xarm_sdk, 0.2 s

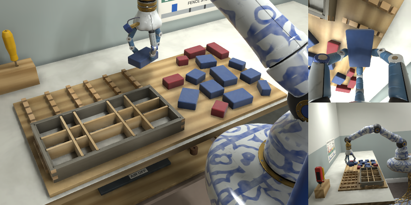R 642 45 907, 0 -1 -100, 99 -17 1, 55, tips 0 -38 146, 32 20 146, -26 15 145. Base. Camera -208 515 1427, 69 -40 -60, -50 -87 0
arm.set_servo_cartesian([641.7, 45.4, 907.3, 179.7, 0.3, 80.4])
arm.set_gripper_position(328)
arm.move_thumb(0.0, -38.0, 146.1)
arm.move_index(32.4, 20.1, 146.0)
arm.move_middle(-26.0, 15.2, 145.0)
base.move(0.0, 0.0, 0.0)

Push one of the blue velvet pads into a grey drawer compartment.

arm.set_servo_cartesian([610.8, 94.9, 908.0, 180.2, 0.3, 75.9])
arm.set_gripper_position(240)
arm.move_thumb(0.0, -25.5, 143.1)
arm.move_index(20.4, 6.1, 142.0)
arm.move_middle(-19.1, 10.5, 142.8)
base.move(0.0, -0.1, 0.0)
